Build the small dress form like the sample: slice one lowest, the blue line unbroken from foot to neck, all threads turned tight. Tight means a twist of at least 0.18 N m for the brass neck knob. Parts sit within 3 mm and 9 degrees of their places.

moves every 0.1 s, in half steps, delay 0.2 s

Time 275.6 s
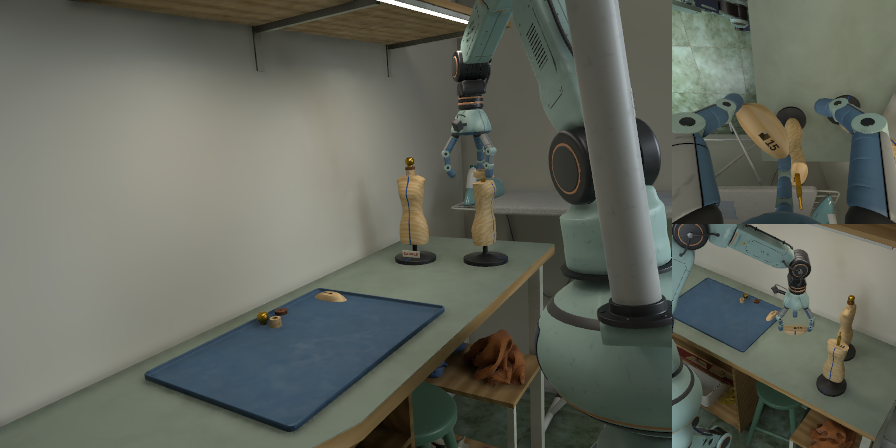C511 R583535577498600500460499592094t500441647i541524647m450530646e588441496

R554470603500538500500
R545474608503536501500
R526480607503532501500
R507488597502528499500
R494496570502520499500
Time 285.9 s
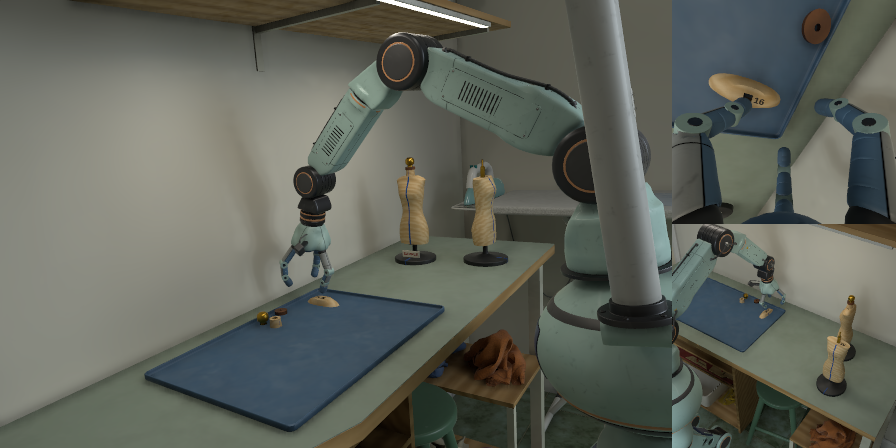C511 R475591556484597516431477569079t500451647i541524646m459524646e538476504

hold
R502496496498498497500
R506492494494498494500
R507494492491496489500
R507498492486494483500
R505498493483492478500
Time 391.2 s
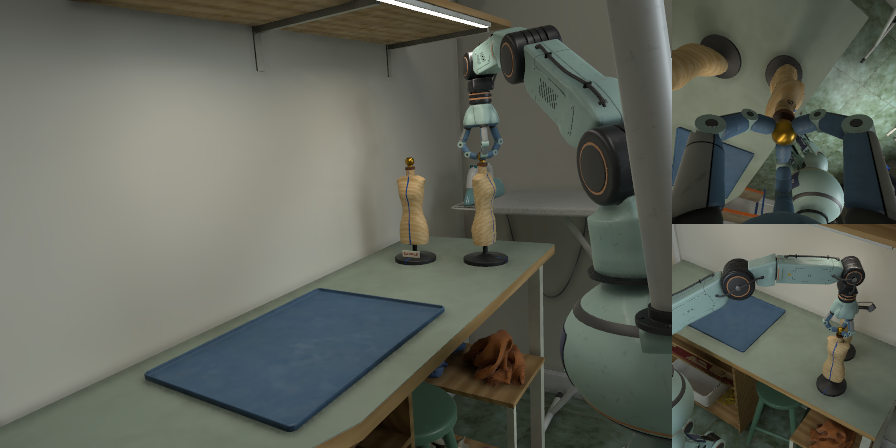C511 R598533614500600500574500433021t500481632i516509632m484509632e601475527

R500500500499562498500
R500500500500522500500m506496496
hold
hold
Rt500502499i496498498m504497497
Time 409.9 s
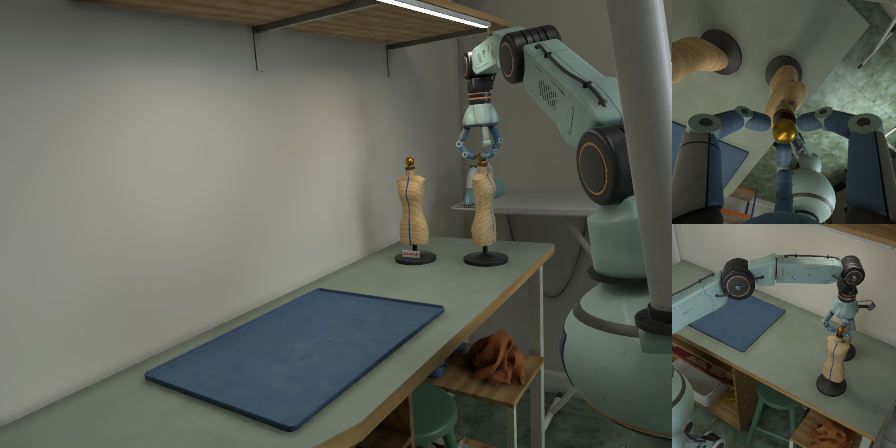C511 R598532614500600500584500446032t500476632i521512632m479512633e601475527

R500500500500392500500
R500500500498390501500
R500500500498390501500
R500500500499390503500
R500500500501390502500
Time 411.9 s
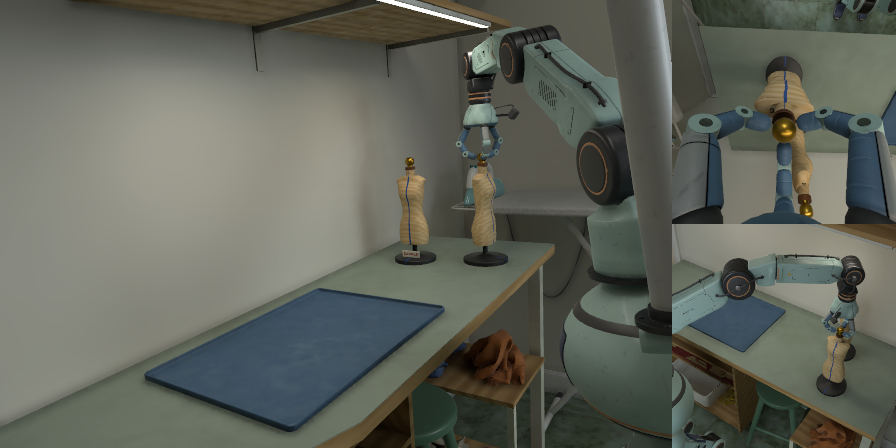C511 R598532614500600500416500446032t500476632i521512632m479512633e601475527

R500500500501416502500
R500498500500460500500
R500500500500490500500
hold
Rt500505500i496498500m504497500
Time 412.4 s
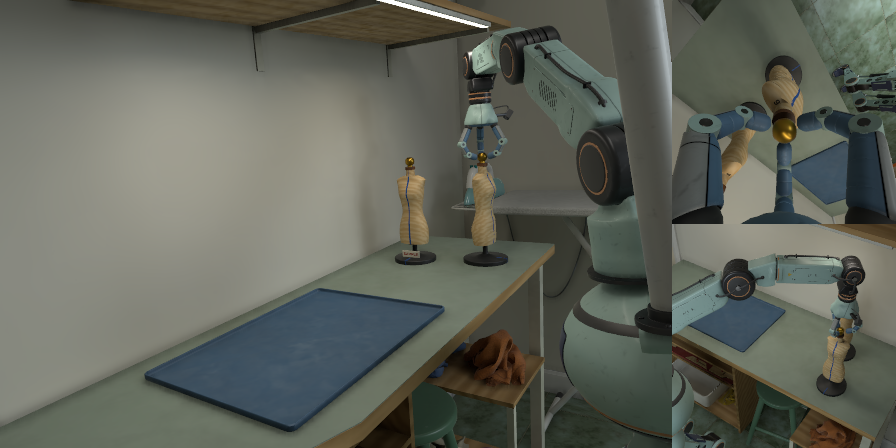C511 R598532614500600500480500402032t500476632i521512632m479512633e601475527

hold
Rt500505500i496498500m504497500
Rt500500499i499499499m501499499
Rt500502499i496498498m504498498
Rt500502498i495497497m505498497
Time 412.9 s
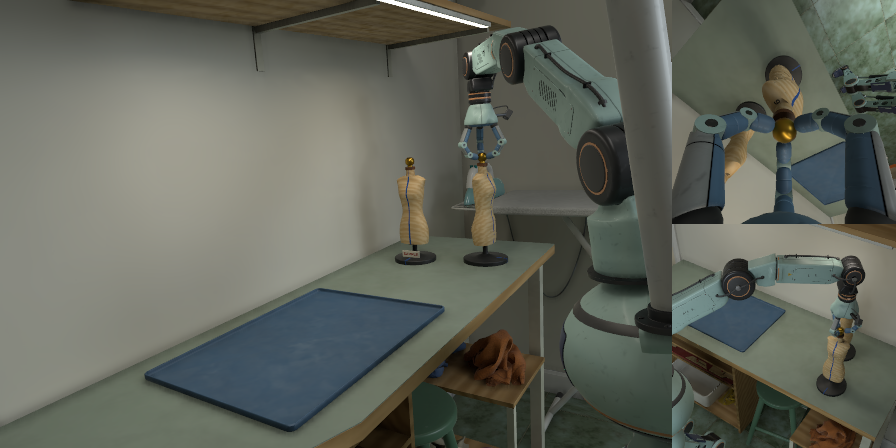C511 R598532614500600500481500402024t500481633i518510633m483510633e601475527

R500500500500524500500t500501500i497499499m503499499
R500500500500568500500t500501499i497498498m503499498
R500498500500600500500i496499498m503498498
R500500500500608500500t500502499i495498498m504497498
R500500500499610498500t500503498i494498497m504497497
R500498500499610498500m505496497
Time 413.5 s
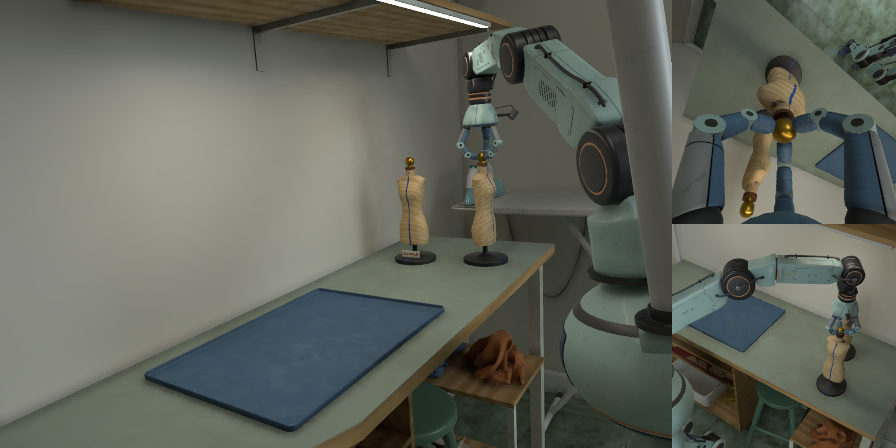C511 R598532614500600500440500420022t500481632i517509632m485509632e601475527

R500500500502608499500t500504498
R500498500502610499500
R500498500500610500500i494498497
R500500500500610500500
R500500500500610500500
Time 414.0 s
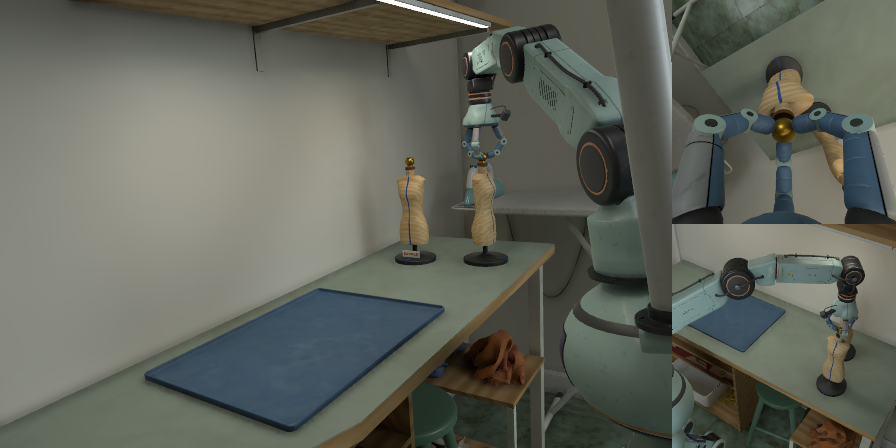C511 R598532614500600500401500511021t500481631i516509632m485509632e601475527

R500498500500612500500
R500498500500610500500
R498498501500610500500
R498498501500610500500
R500500500500610500500
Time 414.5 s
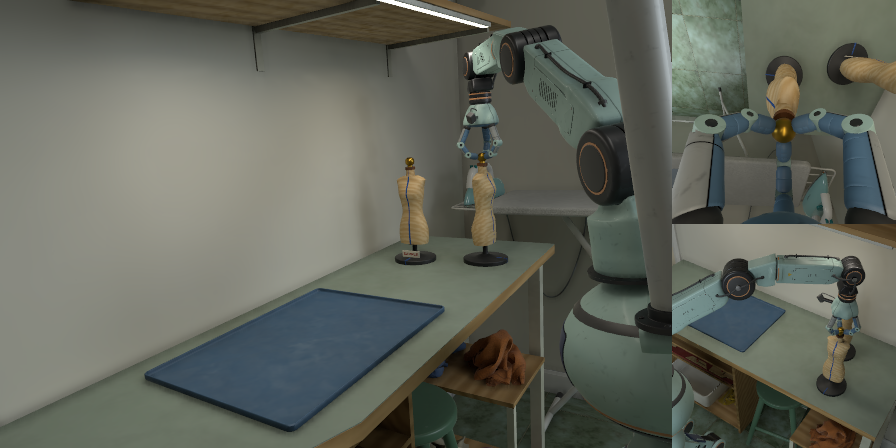C511 R598533614500600500460500592021t500481631i516509632m485509632e601475527

R500500500499610498500
R498498501499610498500
R498498501502610499500
R498498501502610499500
R499498498500610500500
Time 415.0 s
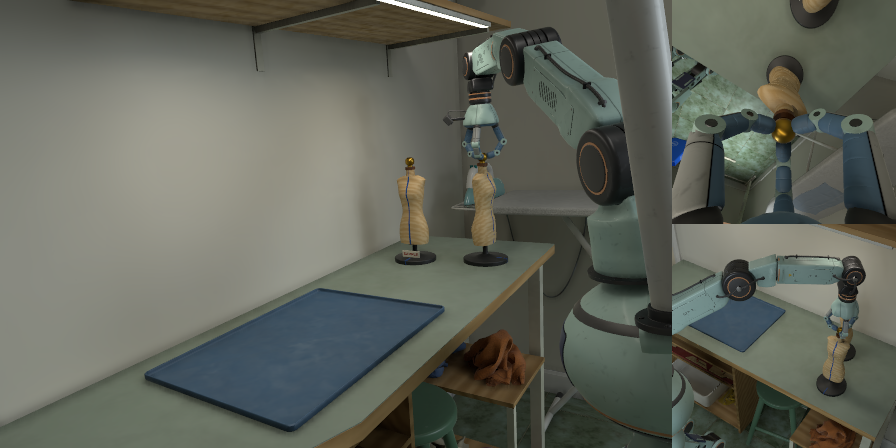C511 R598533614500600499559501581021t500481632i516509632m484508632e601476528

R498500501500610500500
R498498501502610499500
R498498501501610497500
R498498501499610498500t500503499i495498497m506495496
R500498500500610500500t500502499
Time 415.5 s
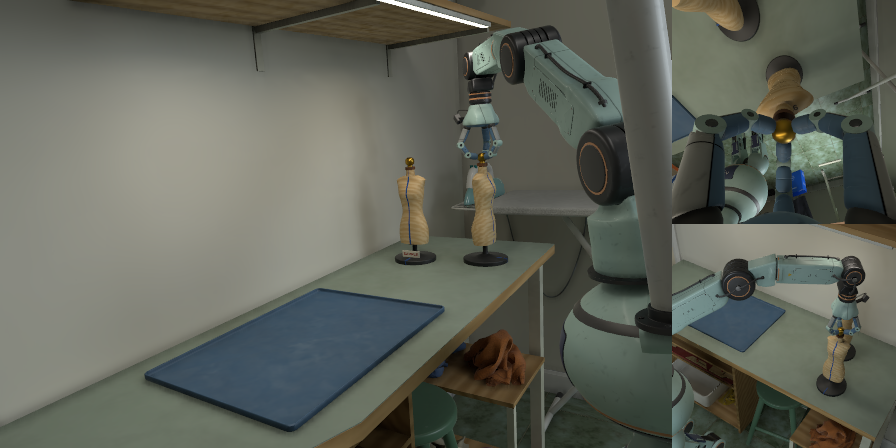C511 R598533614500600500599500490020t500482631i516509632m484509632e601475527

R500498500502610499500m505495496
R500498500502610499500i495498497
R498498501500586500500m505496496
R498498501500540500500
R500498500500510500500
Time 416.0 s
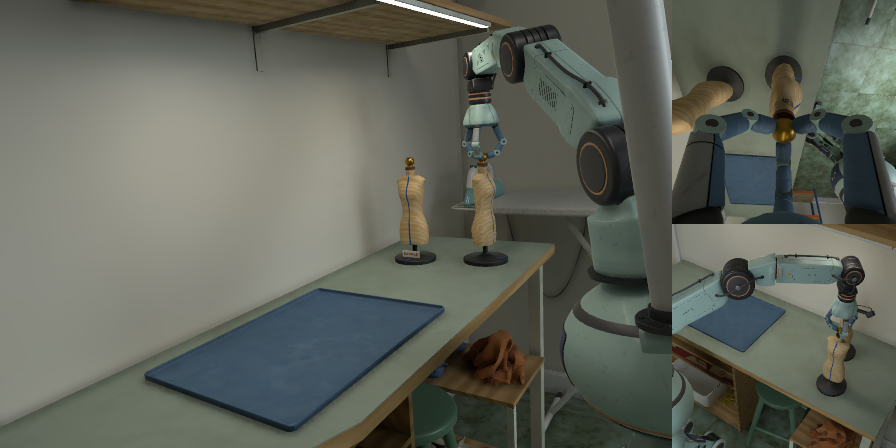C511 R598533614500600500541500409021t500482632i516509632m484509632e601475527

R500498500
Rt500501499i496499498m504497497
Ri498499499m502498499
Rt500501500i500499500m501500500
Rt500498500i502501500m498501500
Rt500496500i503502500m496502500
Rt500495500i503502499m496502499
hold
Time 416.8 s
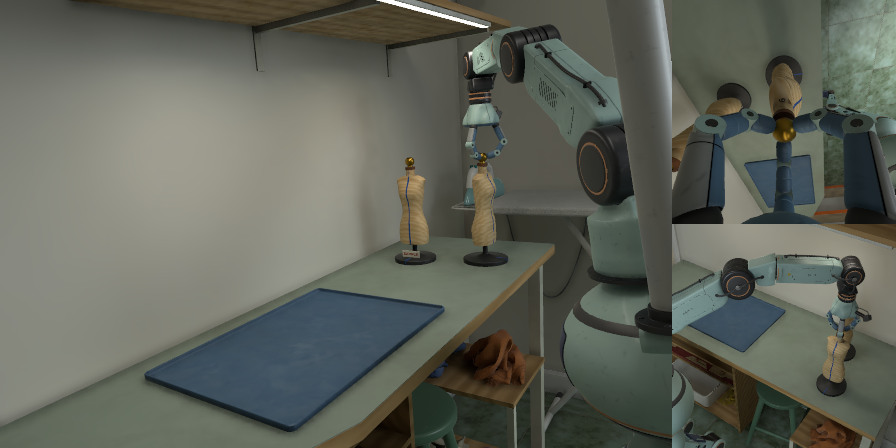C511 R598532614500600500524500403023t500481632i517510633m483510633e601475527

R500502500i502501500m498501500
hold
R500500500500476500500
R500500500500434500500
R500500500500404500500m500501500
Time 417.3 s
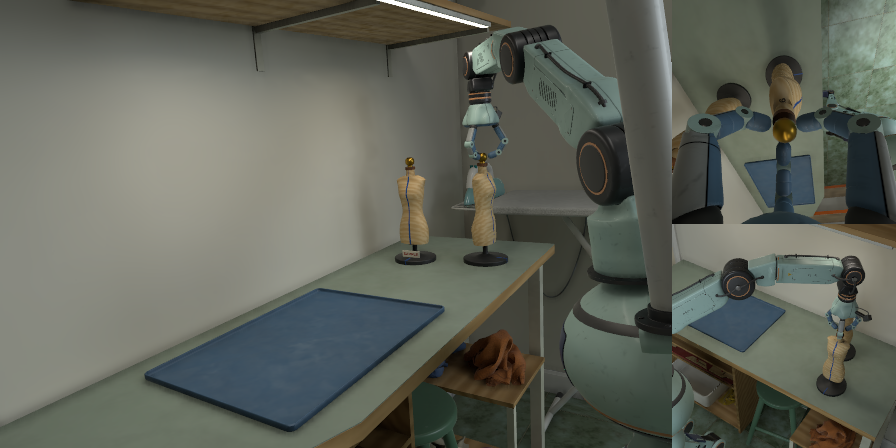C511 R598532614500600500526500404032t500476632i520512632m479512632e601475527

R500500500500394500500
R500500500500392500500
R500500500498394501500
R500500500498394501500
R500500500500392500500
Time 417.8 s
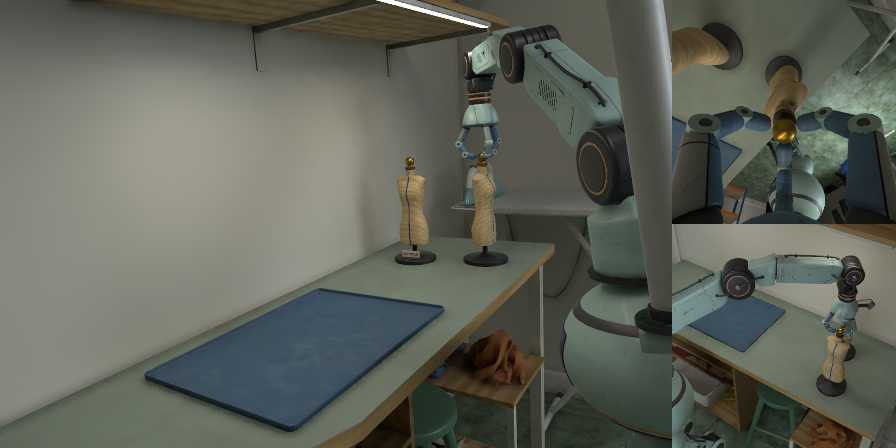C511 R598532614500600500593500462032t500476632i521512632m479512632e601475527

R500500500500394500500
R500500500500394500500
R500500500498394501500
R500500500498394501500
R500500500499392503500
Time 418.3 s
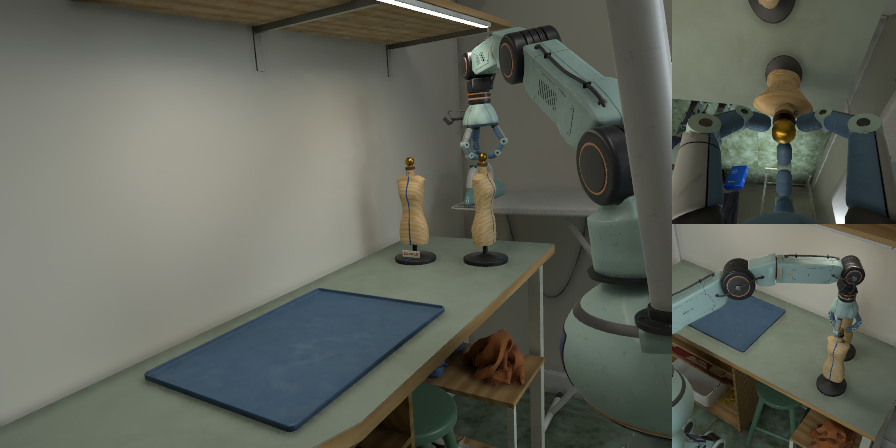C511 R598532614500600500581499559032t500476632i521512632m479512632e601475527

R502500499501394502500
R502500499500394500500
R500500500500394500500
R498500501500394500500
R500500500500394500500
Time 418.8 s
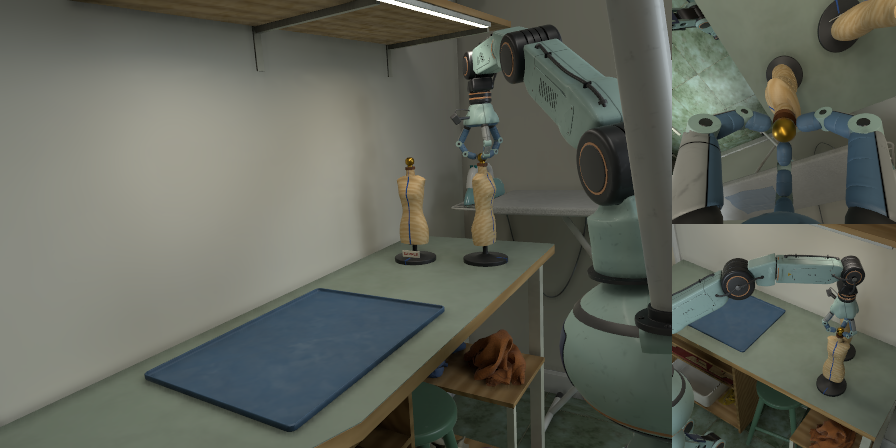C511 R598532614500600500492500600032t500476632i521512632m479512632e601475527

R500500500498394501500
R500500500498394501500
R500500500500392500500
R500500500500392500500
R500500500500394500500
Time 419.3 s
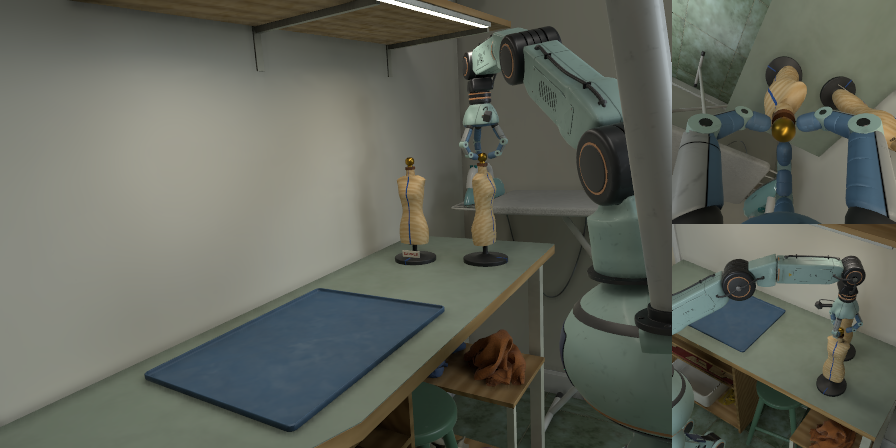C511 R598532614500600500417500555032t500476632i521512632m479512632e601476528

R500500500500394500500
R500500500500418500500
R500500500500460500500
hold
R500500500
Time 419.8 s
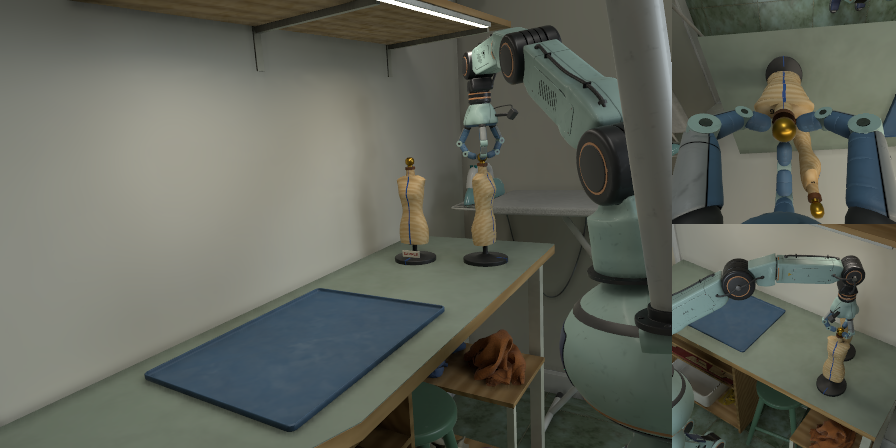C511 R598532614500600500407500462032t500476632i521512632m479512632e601475527

Rt500505500i496498500m504497500
hold
hold
Rt500503500i496498500m504498500
Rt500498500i500500501m504498500
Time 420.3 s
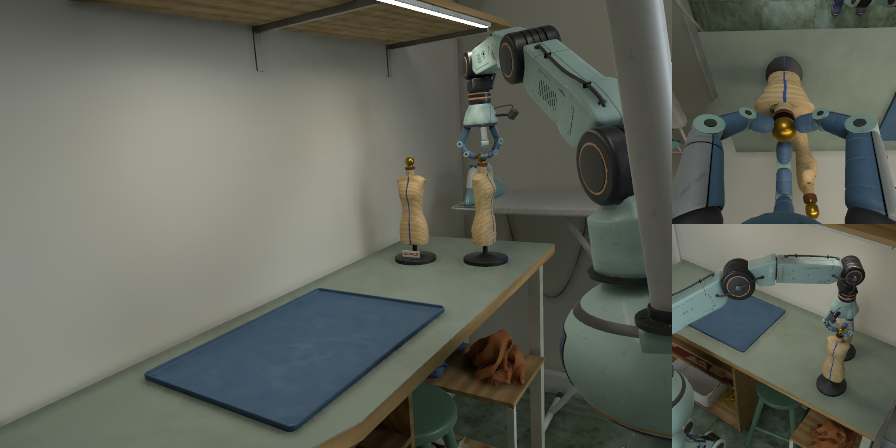C511 R598532614500600500408500460025t500480632i518510632m482510632e601475527

Ri501500500m504498500
Rt500506497i491494494m509495494
Rt500513493i483490487m516491487
R502504499t500513492i482490486m516491486
R500508500m516491486
R500514500t500513492i482490486m518490485
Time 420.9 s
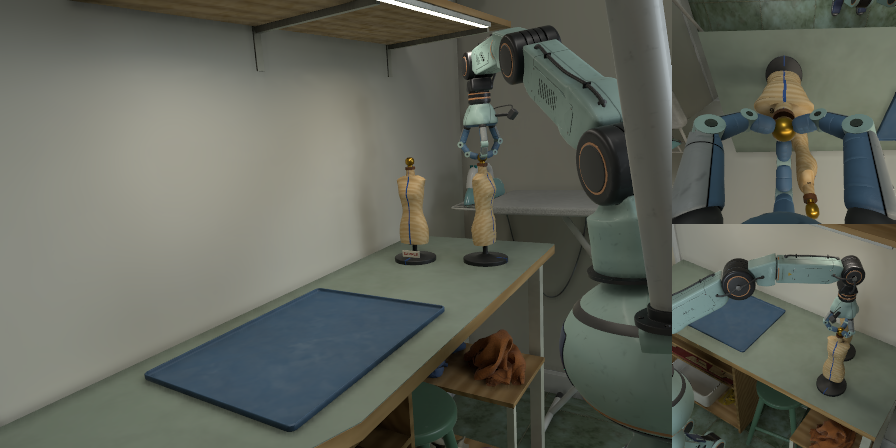C511 R598532614500600500408500461020t500481632i516509632m485508632e601475527

R500518500t500514491i480488484m520489483
R500520500498522501500t500516490i478487482m522488481
R501522502498562501500t500517489i477487481m522487480
R500520500498590501500
R500520500497600499500
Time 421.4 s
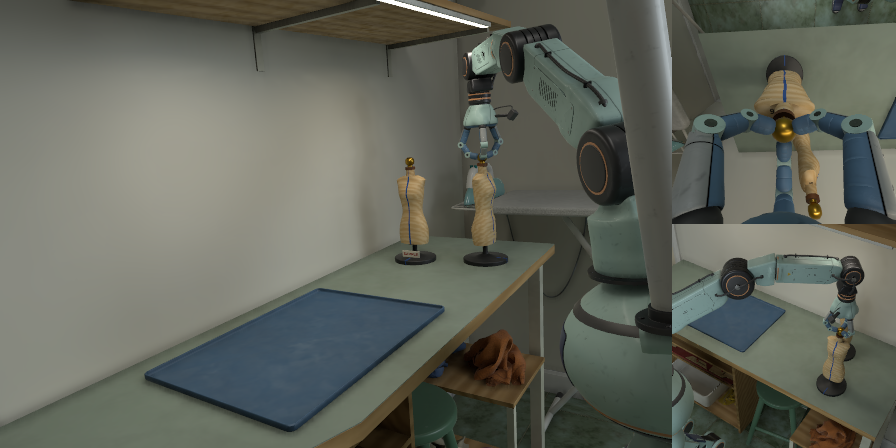C511 R598533614500600501406500467020t500481631i516509631m485509631e601475527

R500520500497602499500
R500520500498600501500
R500520500500600500500
R498520501500600500500
R498520501498600501500
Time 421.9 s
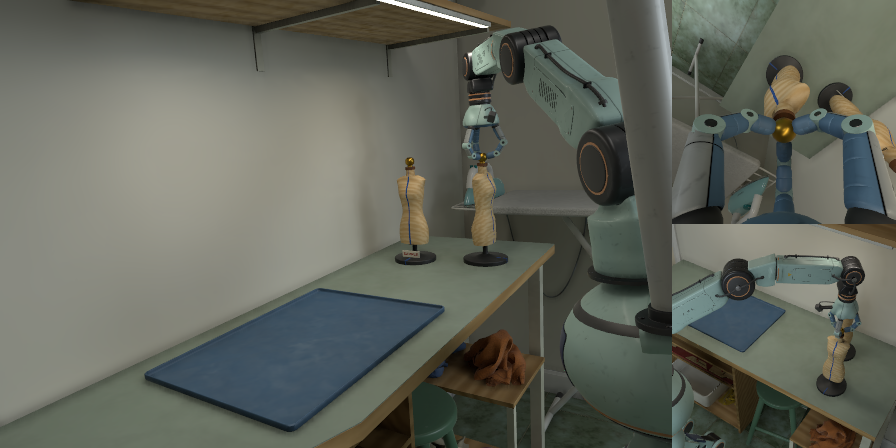C511 R598533614500600501411500545020t500481631i516509631m485509631e601475527

R498520501498600501500
R498520501498602501500
R497520502500600500500
R497520502499600498500
R497520502497600499500
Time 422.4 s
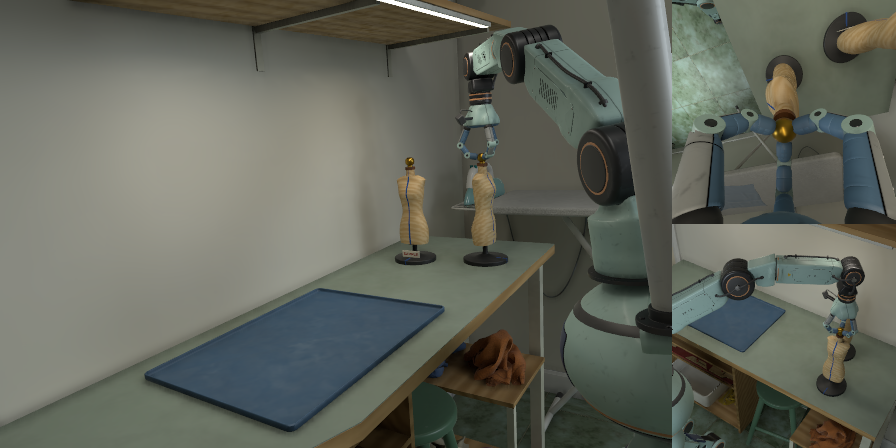C511 R598533614500600501494499600020t500482630i516509631m485509631e601475527

R498520504498600501500
R498520504500600500500
R498520504499602498500
R498520504499602498500
R498520504500602500500
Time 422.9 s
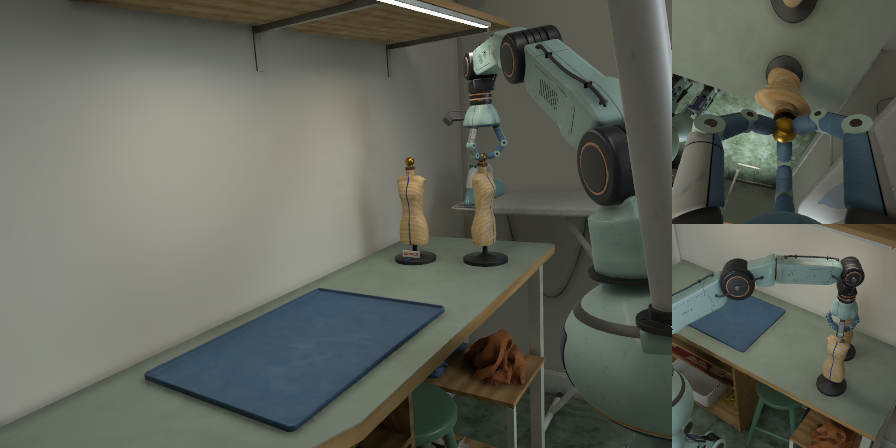C511 R598533614500600500576500565020t500482630i516509631m486509631e601475527

R498520504500602500500
R499518503497580499500
R499518503497540499500
hold
hold
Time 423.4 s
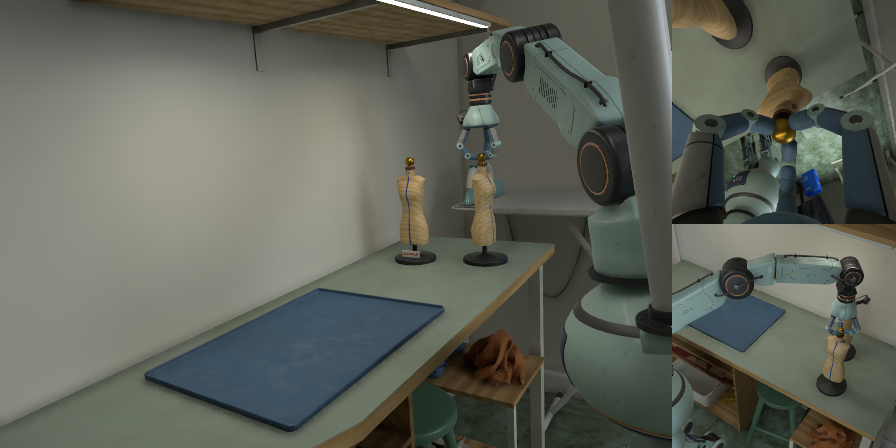C511 R598533614500600501598500483021t500482631i520503630m489514630e601475527

R499518503498468501500
R499516503498440501500
R499508503497458502500
R500502500t500513492i481493487m517487487
R499500498498496501500t500505497i494496496m508496496
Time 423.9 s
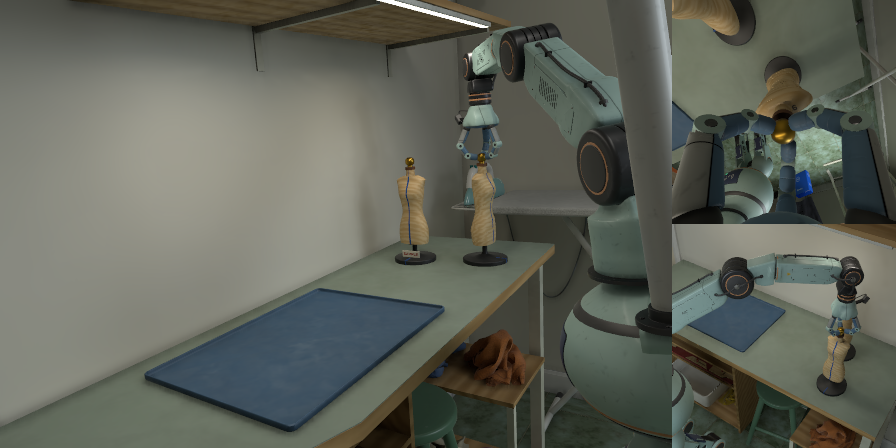C511 R598533614500600501600500495021t500482631i518504630m488513631e601474527

R499500498500498500500t500499500i502499500m501501500
Rt500497500i504500500m499502500
Rt500495500i506501500m497503500
Rt500493501i506506501m492502500
Rt500495501i503507502m492500501
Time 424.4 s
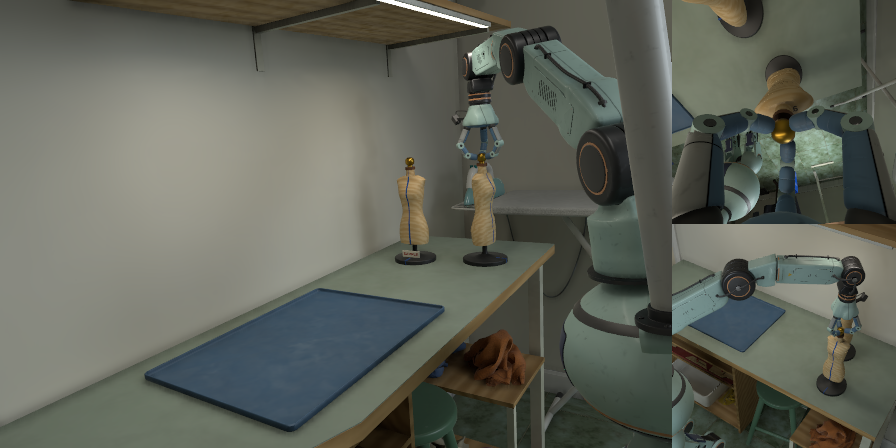C511 R598533614500600500600500507023t500480632i519505631m486513632e601475527

Rt500498501i501506501
Rm497499501
hold
R500498500t500498500i501502500m498500500
R500488500
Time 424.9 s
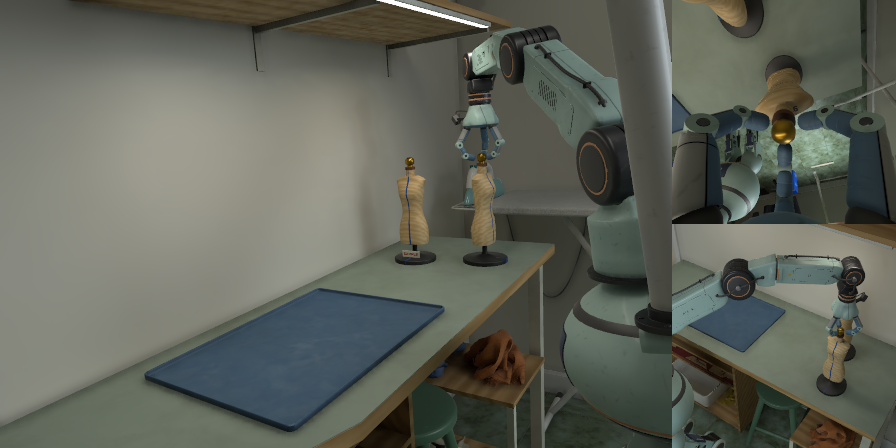C511 R598533614500600500600500507036t500474633i523512632m478514632e601475527

R500478500
R501468497
R500462493
R501468477
R500480456
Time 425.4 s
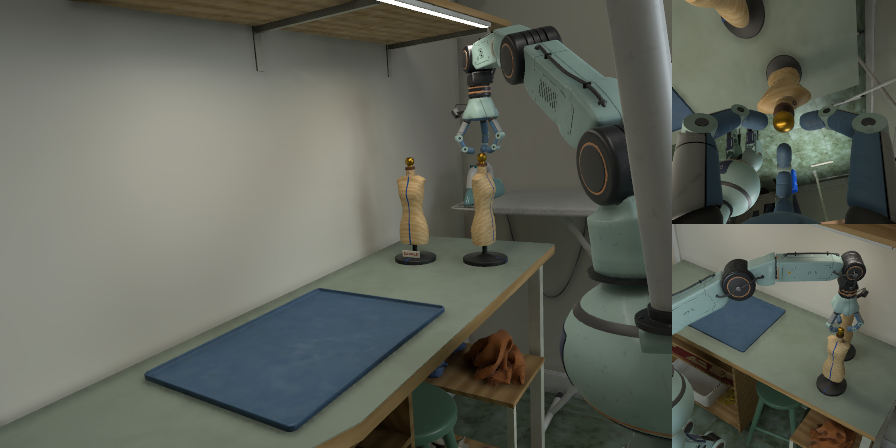C511 R598527614500600500600500507039t500472633i524514632m476514632e602475527

R502490430
R503496408
R503498400
R503500400
R503502408
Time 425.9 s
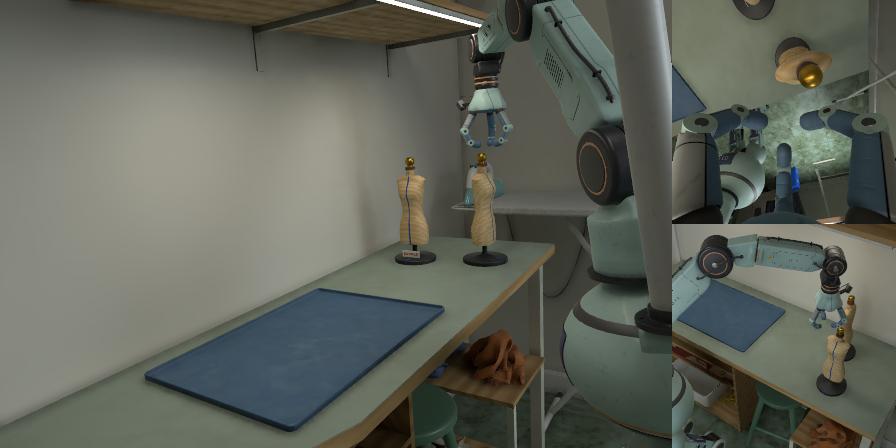C511 R599523596500600501600500507039t500472633i524514632m476514632e600456512

R501500421
R501500442
R502500462
R501500481
hold
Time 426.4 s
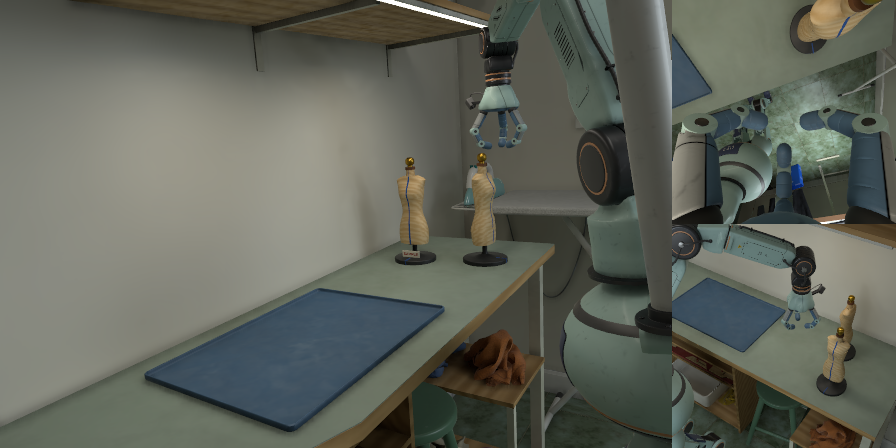C511 R599523575500600501600500507039t500472633i524514632m476514632e599441491

hold
hold
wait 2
R500502500
hold
hold
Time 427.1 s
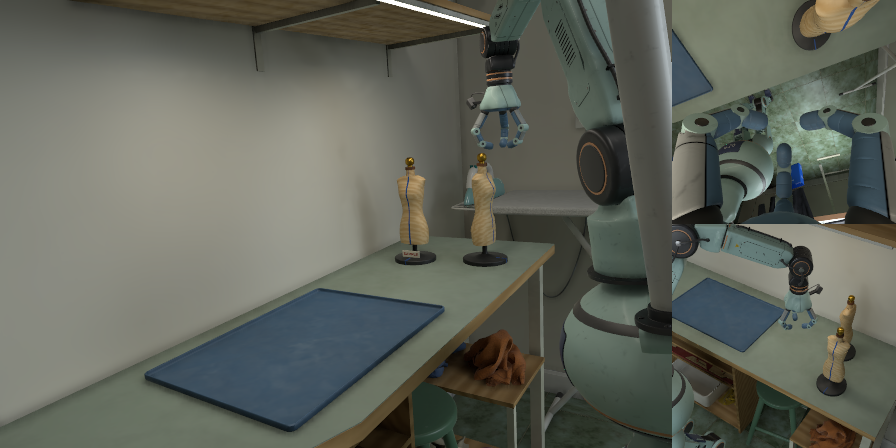C511 R599523574500600500600500507039t500472633i524514632m476514632e599440490

hold
hold
hold
hold
hold
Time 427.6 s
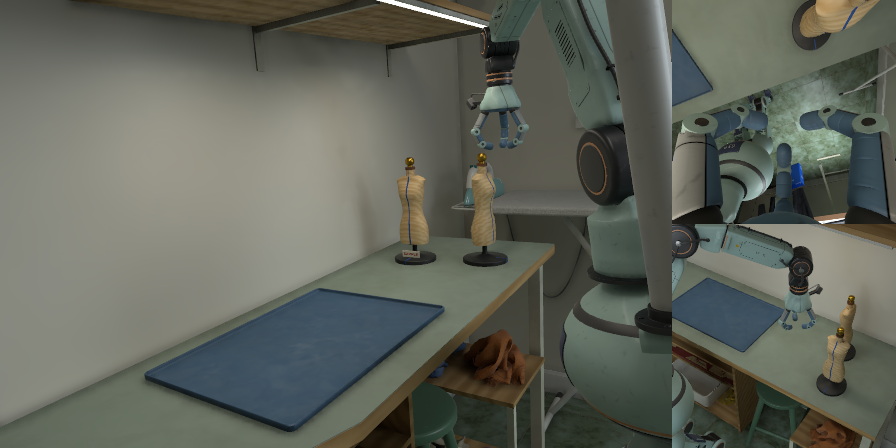C511 R599524574500600500600500507039t500472633i524514632m476514632e598440490

hold
hold
hold
hold
hold
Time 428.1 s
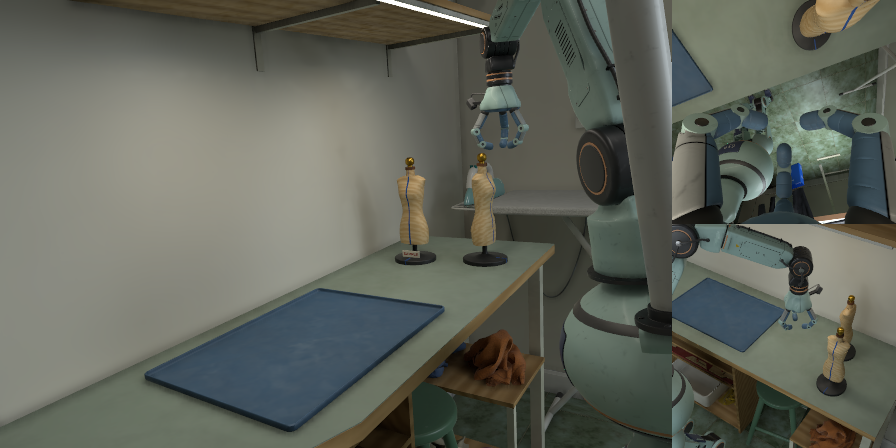C511 R599524574500600500600500507039t500472633i524514632m476514632e598440490

done
